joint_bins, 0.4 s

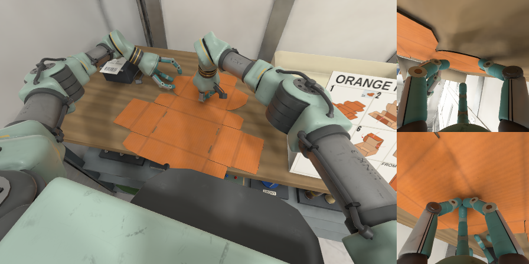R joints 80 -17 -87 43 -136 90 98, 597 169 858, 23 10 -97, -44 90 -1, 4, tips 0 -11 147, 8 4 146, -10 6 147. L joints 69 46 -72 48 -75 83 29, 634 317 877, 25 -74 -63, 49 66 -58, 61, tips 0 41 147, 32 -18 146, -32 -19 146. Torso joints 340. Base. Head 19 55. Camera 90 26 1363, 54 18 -82, 32 -95 0

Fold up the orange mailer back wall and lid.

128 128 128 129 128 128 128 38 128 127 128 129 129 128 128 128 128 133 133 128 141 126 125 141 105 128 127 128 128 128 128 128 128 128 128 128 128 128 128 128
